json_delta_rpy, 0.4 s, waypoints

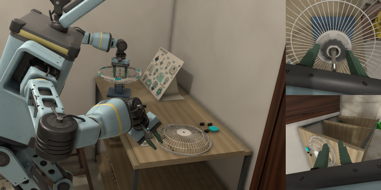R 476 -291 173, 56 22 -80, -72 -33 -60, 23. L 391 634 127, -1 -1 -100, -93 36 0, 66. Base. Camera 262 -1235 754, 14 92 -37, 99 -13 7

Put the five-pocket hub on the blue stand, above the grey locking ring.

{"right": {"position": {"x": 0.0, "y": 0.1, "z": 0.0}}, "left": {"position": {"x": 0.4, "y": -2.3, "z": 59.0}, "grip": 0.67}, "base": {"forward": 0.0, "left": -0.2, "turn_left": 0.0}}
